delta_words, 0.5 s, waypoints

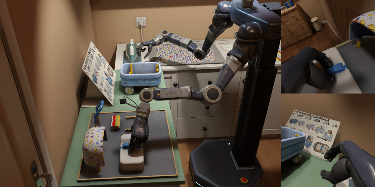R -16 846 1868, -39 77 -51, -86 -50 -9, 30, tips 15 24 124, 24 69 125, 7 69 125, -10 40 66, -22 39 60. L -72 890 977, -31 95 -1, -3 0 100, 18, tips 15 -29 124, 23 -62 125, 7 -62 125, -10 -40 61, -21 -40 55. Base. Camera 973, -2 53 85, 100 3 0

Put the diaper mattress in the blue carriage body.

R right 0 open 1t500500500i499500501m500500500r500500499l500500500 L up 42 away 6 cw 1 close 14t501491498i499505499m499505499r500499496l500498496
